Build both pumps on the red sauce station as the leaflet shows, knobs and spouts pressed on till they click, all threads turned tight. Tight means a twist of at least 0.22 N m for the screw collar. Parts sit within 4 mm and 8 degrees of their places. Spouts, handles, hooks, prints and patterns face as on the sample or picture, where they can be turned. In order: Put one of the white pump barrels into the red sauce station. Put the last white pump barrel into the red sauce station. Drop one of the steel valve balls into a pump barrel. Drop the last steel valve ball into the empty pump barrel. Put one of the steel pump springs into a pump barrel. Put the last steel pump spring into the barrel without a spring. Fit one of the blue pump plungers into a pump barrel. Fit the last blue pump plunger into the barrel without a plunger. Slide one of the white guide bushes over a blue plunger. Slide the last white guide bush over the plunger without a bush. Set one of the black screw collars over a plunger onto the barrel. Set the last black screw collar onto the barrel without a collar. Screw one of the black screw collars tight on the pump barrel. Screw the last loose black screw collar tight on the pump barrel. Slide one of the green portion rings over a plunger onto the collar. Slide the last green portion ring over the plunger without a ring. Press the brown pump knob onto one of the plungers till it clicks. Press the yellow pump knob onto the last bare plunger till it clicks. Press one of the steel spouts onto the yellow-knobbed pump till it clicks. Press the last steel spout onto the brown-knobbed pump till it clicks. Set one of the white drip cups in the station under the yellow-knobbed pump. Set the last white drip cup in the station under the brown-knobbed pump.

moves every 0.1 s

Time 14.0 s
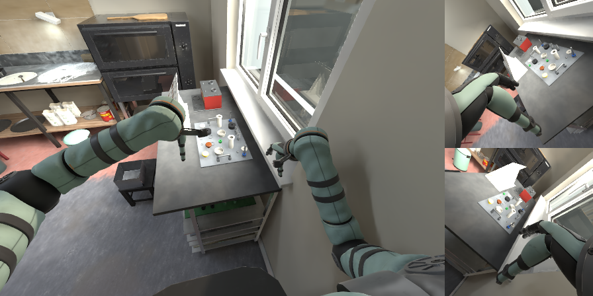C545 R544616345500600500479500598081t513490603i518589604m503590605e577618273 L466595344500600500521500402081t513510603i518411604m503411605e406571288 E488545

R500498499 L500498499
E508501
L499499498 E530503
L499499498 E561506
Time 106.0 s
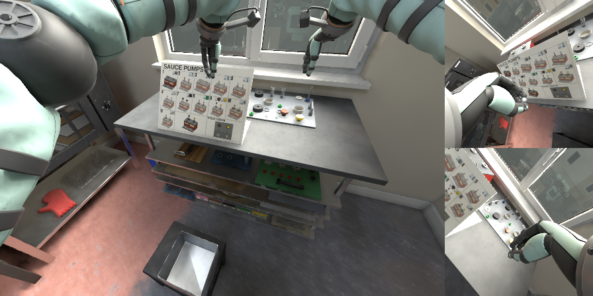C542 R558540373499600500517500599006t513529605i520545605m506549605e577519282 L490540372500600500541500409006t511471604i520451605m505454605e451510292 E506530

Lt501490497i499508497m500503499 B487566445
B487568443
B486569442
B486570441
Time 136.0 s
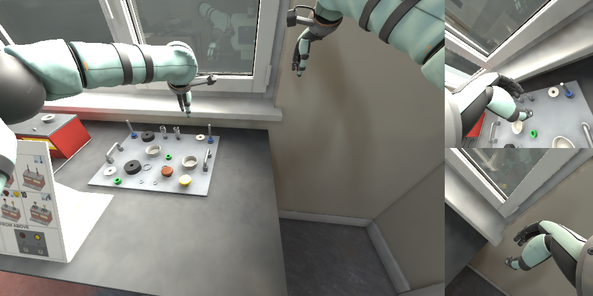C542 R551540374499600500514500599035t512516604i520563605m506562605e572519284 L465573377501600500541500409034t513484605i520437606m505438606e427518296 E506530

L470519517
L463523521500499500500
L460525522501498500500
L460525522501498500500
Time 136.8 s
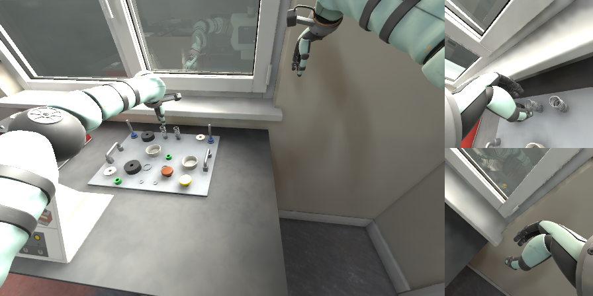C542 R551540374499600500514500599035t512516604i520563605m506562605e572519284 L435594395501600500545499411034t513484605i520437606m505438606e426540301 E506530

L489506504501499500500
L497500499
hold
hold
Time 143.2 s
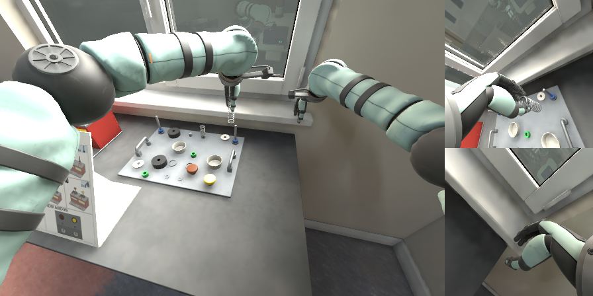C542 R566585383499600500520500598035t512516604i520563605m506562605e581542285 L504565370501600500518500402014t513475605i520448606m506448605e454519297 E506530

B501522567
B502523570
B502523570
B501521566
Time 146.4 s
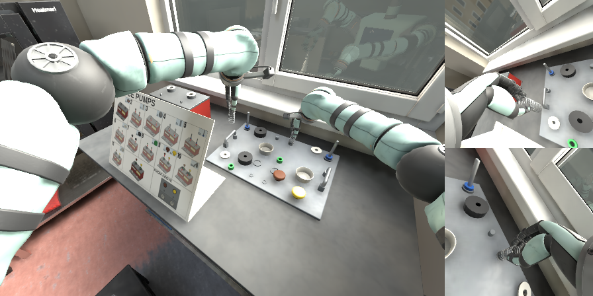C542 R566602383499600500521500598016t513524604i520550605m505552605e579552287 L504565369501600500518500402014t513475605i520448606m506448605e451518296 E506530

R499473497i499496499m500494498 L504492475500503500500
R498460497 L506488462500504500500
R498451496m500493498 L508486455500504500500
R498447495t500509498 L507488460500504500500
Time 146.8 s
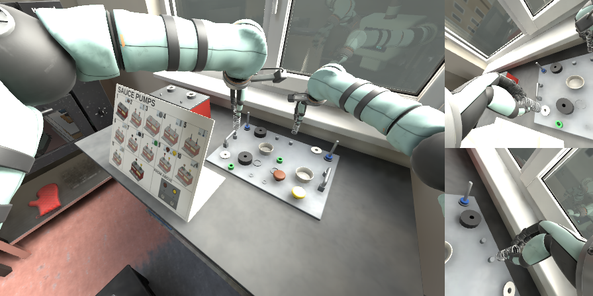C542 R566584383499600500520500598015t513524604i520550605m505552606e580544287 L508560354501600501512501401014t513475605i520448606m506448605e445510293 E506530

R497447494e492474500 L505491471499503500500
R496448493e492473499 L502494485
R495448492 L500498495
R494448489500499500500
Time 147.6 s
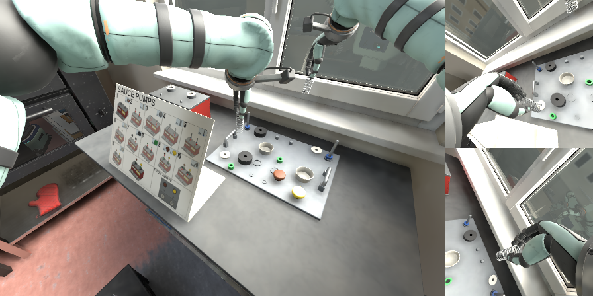C542 R561540373499600500519500598016t513523604i520550605m505552606e578522283 L509559348501600500510500401014t513475605i520448606m506448605e443506291 E506530

R486458476
R488466480t500512497m500493497
R491476485t500513496i499495498
R495487491 Lt500485495
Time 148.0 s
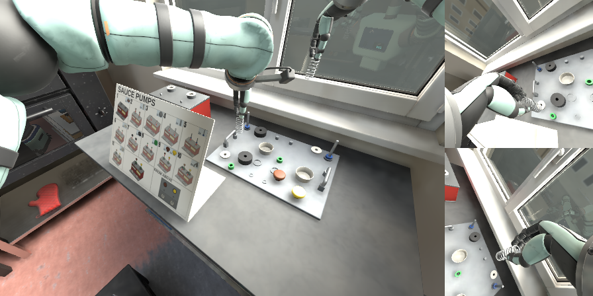C542 R556528366499600500519500598015t513524604i520550605m506552606e578515280 L509559348501600500510500401014t513475605i520448606m506448605e443506291 E506530

R498495496
hold
hold
hold
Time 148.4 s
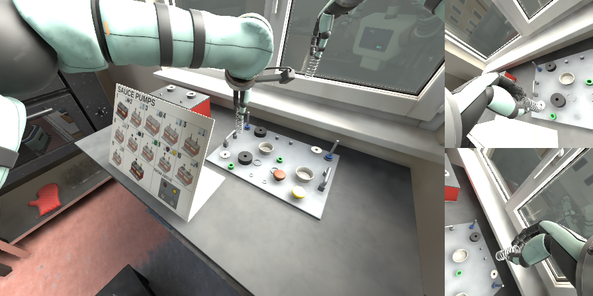C542 R556527366499600500519500598015t513524604i520550605m506552606e578514280 L509559348501600500510500401014t512475604i520448606m506447605e443506291 E506530

hold
hold
R499499499 Lt503485496
hold
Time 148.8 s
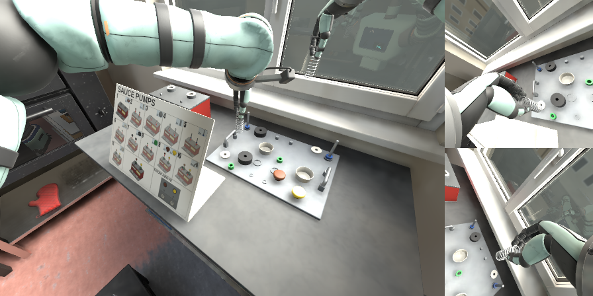C542 R556527366499600500519500598015t513524604i520550605m506552606e578514280 L509559348501600500510500401014t512475605i520448606m506447605e443506291 E506530

hold
hold
B498501499
B493503496
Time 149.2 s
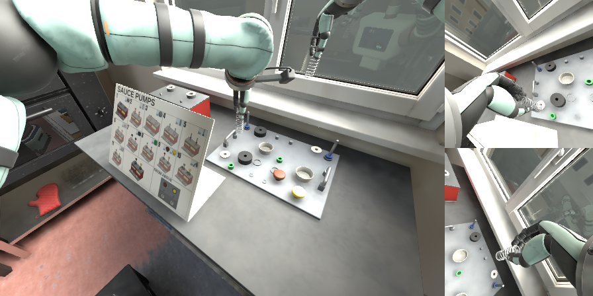C542 R556528366499600500519500598015t513524604i520550605m506552606e577514280 L509559348501600500510500401015t512475605i520448606m506447605e443506291 E506530

B486506490
B479510485
B471514480
B465518475
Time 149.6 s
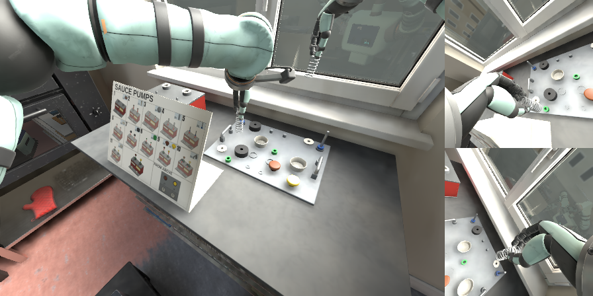C542 R556527365499600500519500598015t513524604i520550605m506552606e578514281 L508559347500600500510500401015t512475605i520448606m506447605e443506291 E506530

B459520471
Lt503484495m499506498 B454523468
B449525465
B445527461
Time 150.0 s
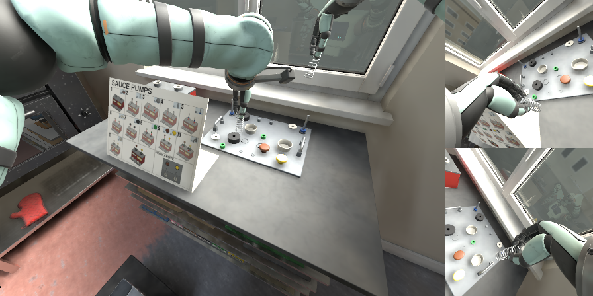C542 R556528366499600500519500598015t513524604i520550605m506552606e578514283 L509559348501600500510500401014t513475605i520448606m505447605e443506293 E506530

B442529459
B440531458
Rt499512497i500496499m499492496 B439531457
B438532456
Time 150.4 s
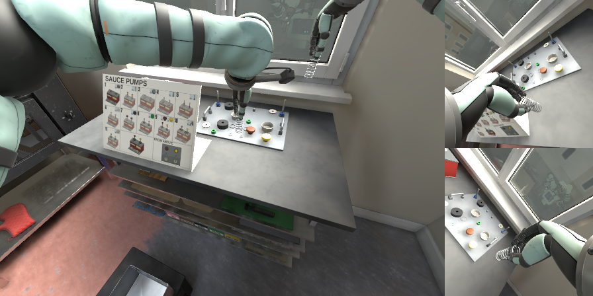C542 R556527366499600500519500598015t513524604i520550605m505552606e577514280 L509559348501600500510500401014t513475605i520448606m505447605e443506291 E506530

B439532456
B440531457
B442529459
Rt500513496 B445528461
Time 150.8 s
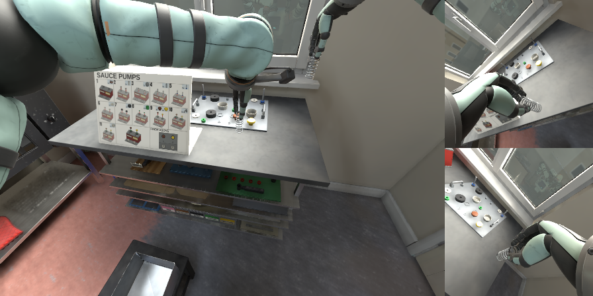C542 R556527366499600500519500598015t512524604i520549605m505552605e577514280 L509559348501600500510500401014t513475605i520448606m505447605e443506292 E506530

B449526464
B453523467
B458520471
B464517475
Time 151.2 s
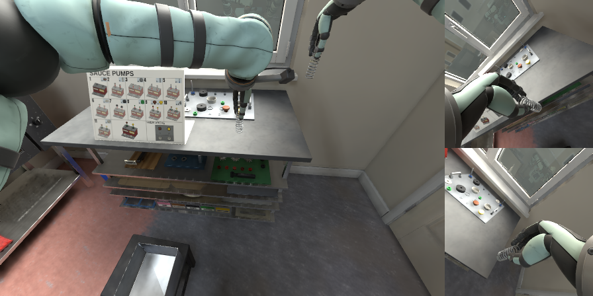C542 R556527367499600500519500598014t512524604i520549605m505552606e578515284 L509559349501600500510500401014t513475605i520448606m505447605e444507294 E506530

B471514479
B477511484
B484508489
B492504495
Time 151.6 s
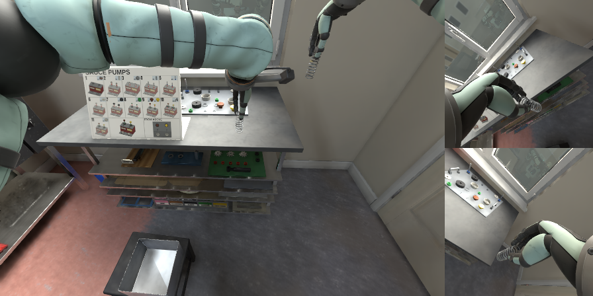C542 R556527367499600500519500598014t512524604i520549605m505552606e577515281 L509559349501600500510500401014t513475605i520448606m505447605e444507292 E506530

B497503498
B497506496
B495511491
B491518487
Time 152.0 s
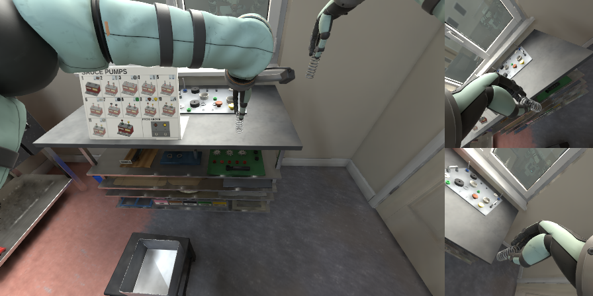C542 R556528366498600500519501598014t512524604i520549605m505552606e577514280 L508559348500600500510500401014t513475605i520448606m505447605e443506290 E506530

B488525482
B485531478
B482536474
B479541471
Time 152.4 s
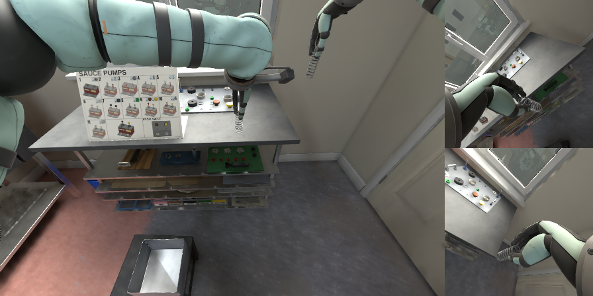C542 R556527366499600500519500598014t512524604i520549605m505552606e579514282 L508559348501600500510500401014t513475605i520448606m505447605e444506291 E506530

B477547467
B476551464
Ri498496498m500491496 B474554461
B473557459
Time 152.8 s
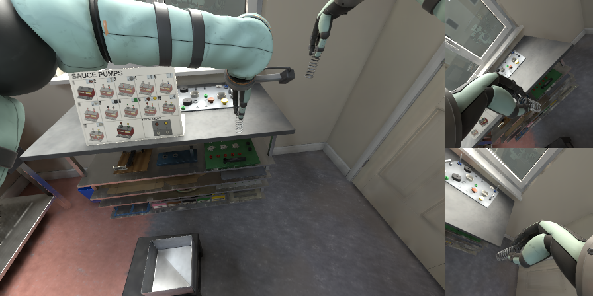C542 R556527366499600500519500598014t512524604i520549605m505552606e579514283 L508559348501600500510500401014t513475605i520448606m505447605e444506291 E506530

B472560457
B471562456
B470564455
B470564454
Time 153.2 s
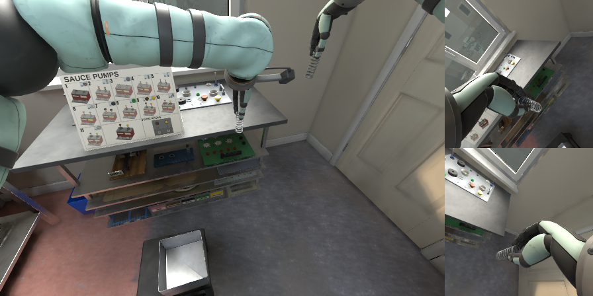C542 R556528366499600500519500598015t512524604i519549605m505552605e577514280 L509559348501600500510500401014t513475605i520448606m505447605e443506291 E506530

B470564454
B470564455
B470563456
B471560457
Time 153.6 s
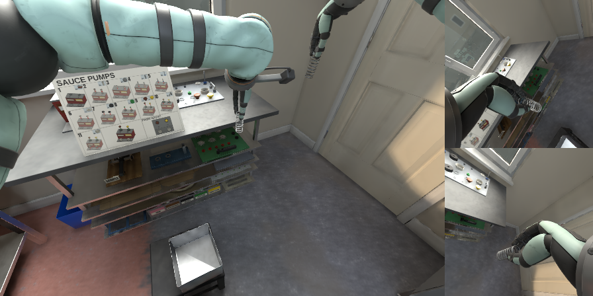C542 R556527366499600500519500598015t512524604i519549605m505552605e580514283 L509559348501600500510500401014t513475605i520448606m505447605e445506292 E506530

B473557459
B475553462
B476549465
B478546468
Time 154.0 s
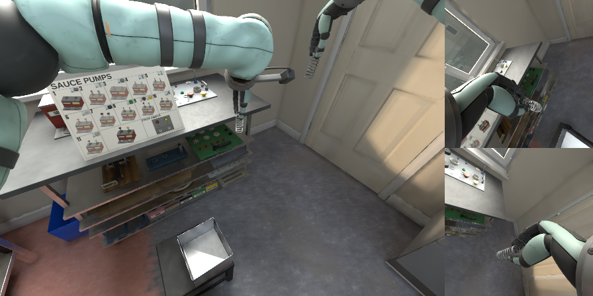C542 R556528366499600500519500598015t512524604i519549605m505552605e579514282 L509559348501600500510500401014t513475605i520448606m505447605e445506292 E506530

R501499498 B480541470
B483536474
B485530479
B488524483
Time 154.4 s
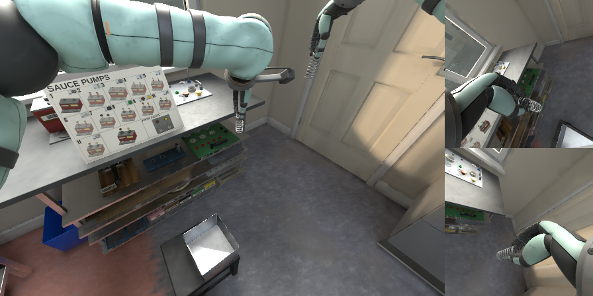C542 R556527366499600500519500598015t512524604i519549605m505552605e579514282 L509559348501600500510500401014t513475605i520448606m505447605e445506292 E506530

B491517487
B494511492
B498505496
hold
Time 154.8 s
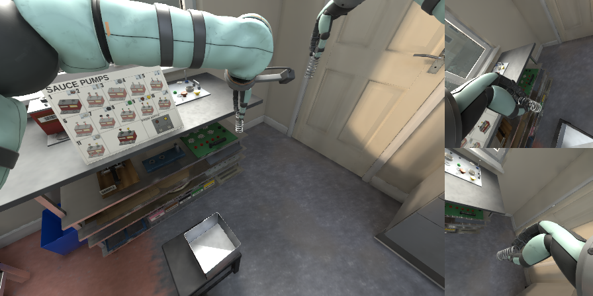C542 R556527366499600500519500598015t512524604i519549605m505552605e578515280 L509559348501600500510500401014t513475605i520448606m505447605e444507292 E506530

hold
hold
hold
hold
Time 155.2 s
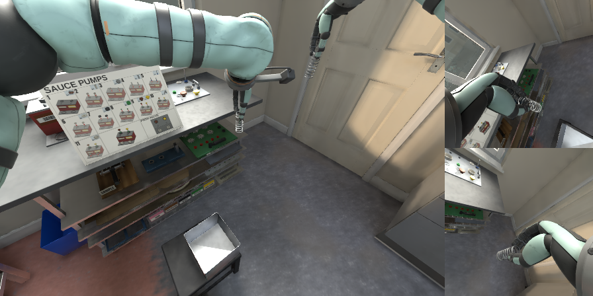C542 R556528366499600500519500598015t512524604i519549605m505552605e578514280 L509559348501600500510500401014t513475605i520448606m505447605e443506291 E506530

hold
hold
hold
B500502501
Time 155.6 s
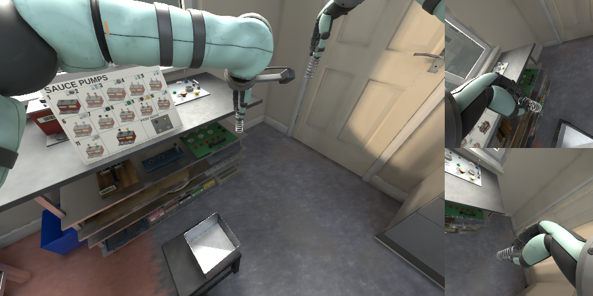C542 R556528366499600500519500598015t512524604i519549605m505552605e578514280 L509559348501600500510500401014t513475605i520448606m505447605e443506291 E506530

B500508506
B500518515
Rt500514496i500496499 B500530523
R491497499 B501540531
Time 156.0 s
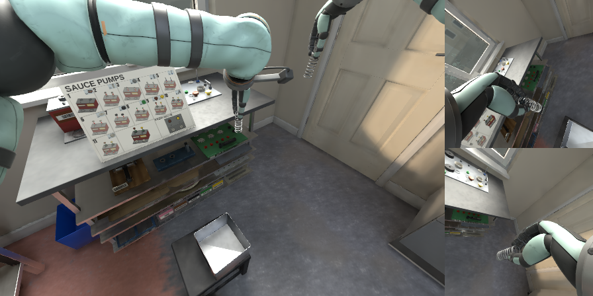C542 R555528366498600500519500598015t512524604i519549605m505552605e574514280 L508559348500600500510500401014t513475605i520448606m505447605e440506291 E506530

B500548538
B500555544
B499561547
B499564550
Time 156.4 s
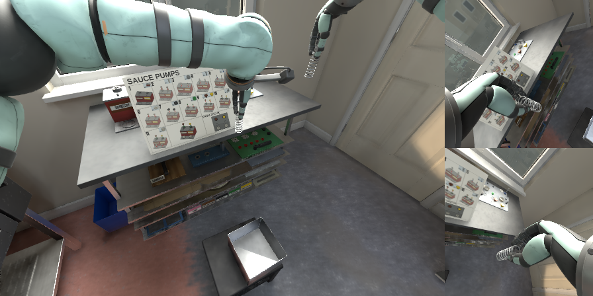C542 R556528366499600500519500598015t512524604i520549605m505552605e582514277 L508559348500600500510500401014t513475605i520448606m505447605e448506291 E506530

B499565552
B499565552
B499563549
B499559546
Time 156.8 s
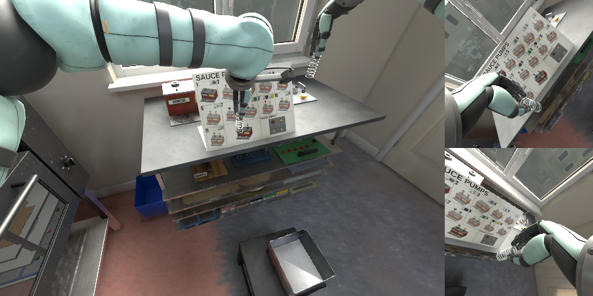C542 R556527366499600500519500598015t512524604i520549605m505552605e583514277 L509559348501600500510500401014t513475605i520448606m505447605e449506291 E506530

B500553542
B500545536
B500536529
B500526521
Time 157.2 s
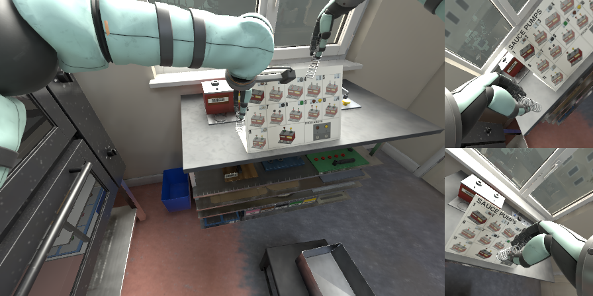C542 R556527366499600500519500598015t512524604i520549605m505552605e582514279 L509559348501600500510500401014t513475605i520448606m505447605e447506291 E506530

B500516512
B501506504
B505501501
B513500501
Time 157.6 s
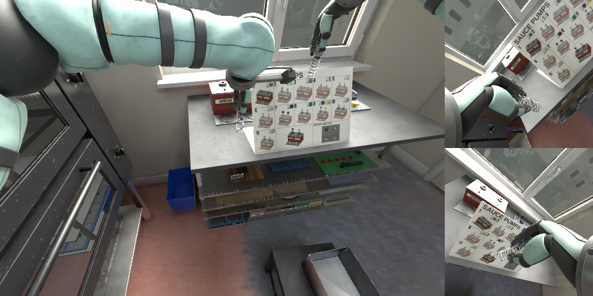C542 R556527366499600500519500598015t512524604i520549605m505552605e578515280 L509558348501600500510500401014t513475605i520448606m505447605e444507292 E506530

B521502501
B529503502
B536504503
B542505504
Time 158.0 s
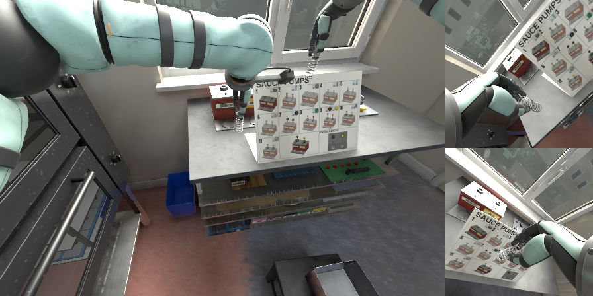C542 R556528367499600500519500598015t512524604i520549605m505552605e577515278 L509559349501600500510500401014t513475605i520448606m505447605e444507290 E506530

B547506504
B552506505
B556507505
B558507505
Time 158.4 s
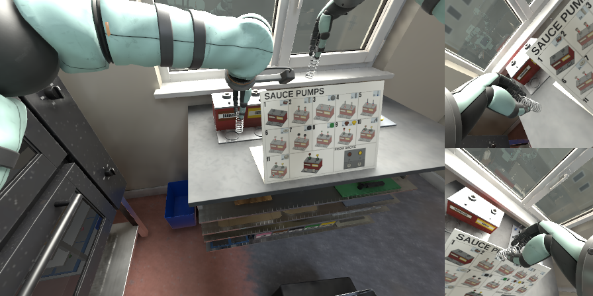C542 R556527366499600500519500598015t512524604i520549605m505552605e577514277 L509559349501600500510500401014t513475605i520448606m505447605e443507289 E506530

B558507506
Rt501514496 B559507506
B558507505
B556507505
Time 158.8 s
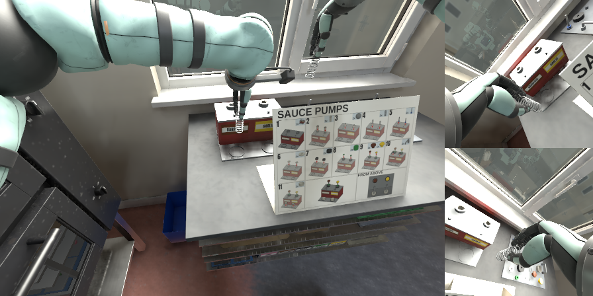C542 R556528366499600500519500598014t512524604i520549605m505552605e578514279 L509559348501600500510500401014t513475605i520448606m505447605e443506291 E506530

B553506505
B548506505
B542505504
B537504503
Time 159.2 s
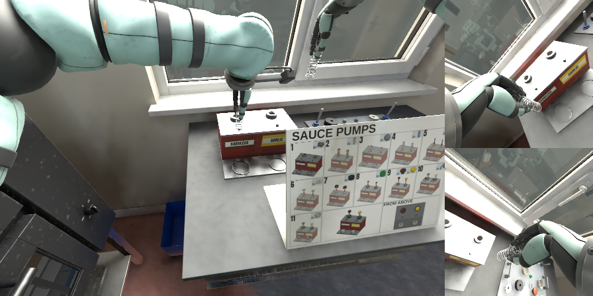C542 R556527366499600500519500598014t512524604i520549605m505552605e578514276 L509559348501600500510500401014t513475605i520448606m505447605e443506288 E506530

B530503503
B522503502
B514502501
B507501501
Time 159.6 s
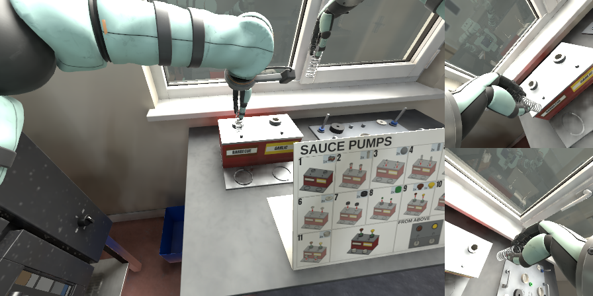C542 R556528365499600500519500598014t512524604i520549605m505552605e578514278 L509559347501600500510500401014t513475605i520448606m505447605e443506290 E506530

hold
hold
hold
hold
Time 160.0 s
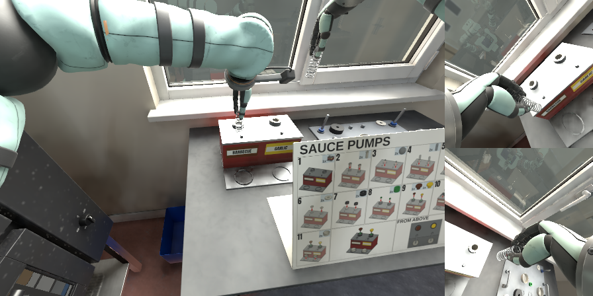C542 R556527366499600500519500598014t512524604i520549605m505552605e578514280 L509559348501600500510500401014t513475605i520448606m505447605e443506291 E506530

hold
hold
hold
hold
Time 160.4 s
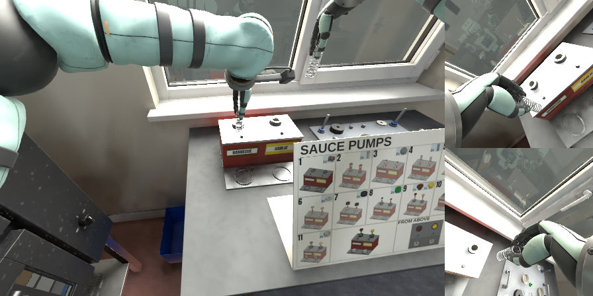C542 R556527366499600500519500598014t512524604i520549605m505552605e578514280 L509559348501600500510500401014t513475605i520448606m505447605e443506291 E506530

L499500507
L500502518
L501505528
L501505535
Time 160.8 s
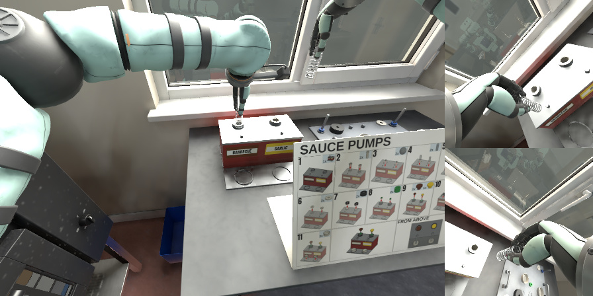C542 R556527366499600500519500598014t512524604i520549605m505552605e578514280 L509560356501600500511499401014t513475605i520448606m505447605e446511294 E506530

L501506537
L501505535
L500504527
L499503519
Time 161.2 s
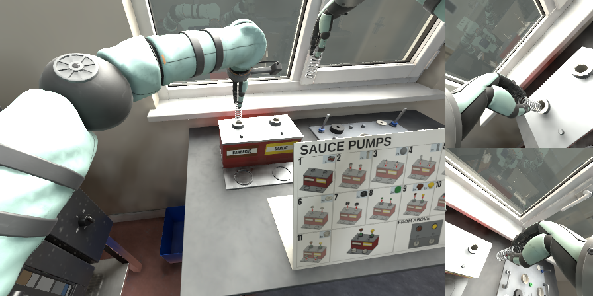C542 R556527366499600500519500598014t512524604i520549605m505552605e578514280 L510563372501600499510499401014t513475605i520448606m505447605e456521296 E506530

L499501509
L499499502
hold
hold
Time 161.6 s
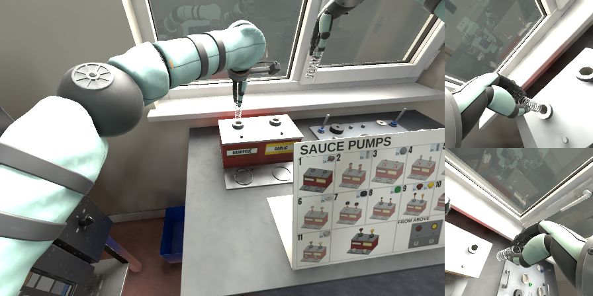C542 R556527366499600500519500598014t512524604i520549605m505552605e578514280 L510564374501600500510500401014t513475605i520448606m505447605e459524297 E506530

hold
hold
L500502497
R499499498 L501507496
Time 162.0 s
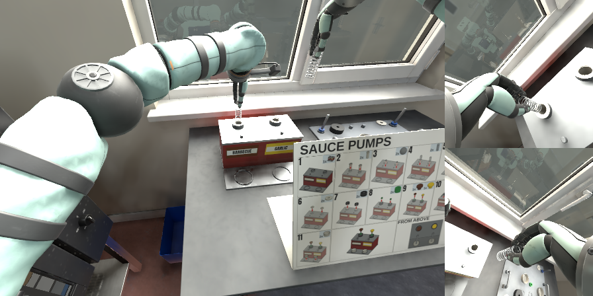C542 R556527366499600500519500598014t512524604i520549605m505552605e578514280 L510564374501600500510500401014t513475605i520448606m505447605e459524297 E506530

L500509496501500500500
L499510497
L498511498
L499513498
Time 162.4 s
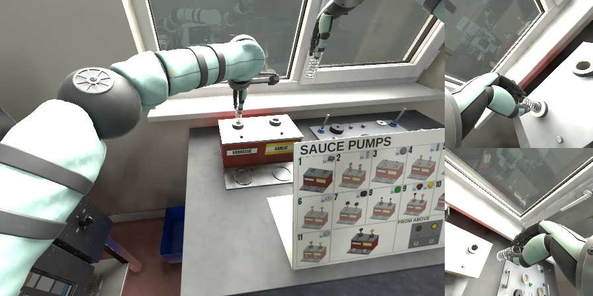C542 R556528366499600500519500598014t512524604i520549605m505552605e578514280 L510570374500600501510501401014t513475605i520448606m505447605e457525297 E506530

L499518498
L499522498
L499519498
L499514498t502488496i499506498m500504498e504507501
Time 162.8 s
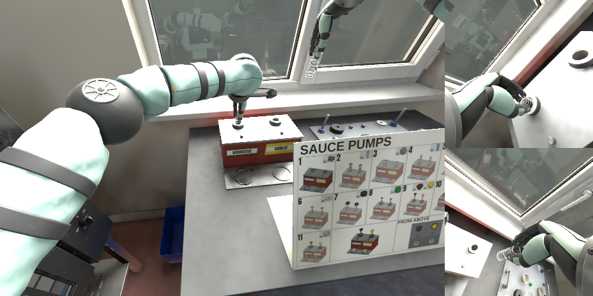C542 R556528366499600500519500598014t512524604i520549605m505552605e578514280 L510579373500600501510501401014t513475605i520448606m505447605e457529299 E506530

L499507498t500496499i500502500m500502500
Lt500501500i500499500m500499500
Lt500502500i500499500m500499500
Lt500502500i500498500m500498500
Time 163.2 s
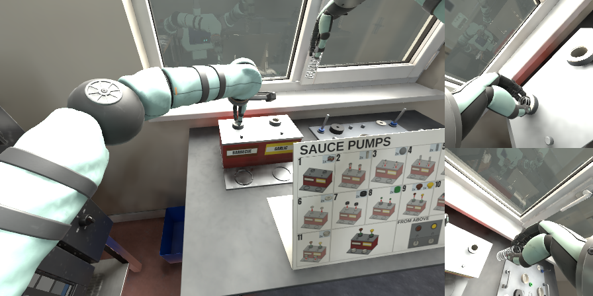C542 R556528366499600500519500598014t512524604i520549605m505552605e578514280 L510581374501600501510501401018t513477605i520446606m505446606e457529299 E506530

Lt500502500i500498500m500497500
Lt500505500i499493500m500494500
Lt500506499i499491499m500492499
Lt500504500m500494500
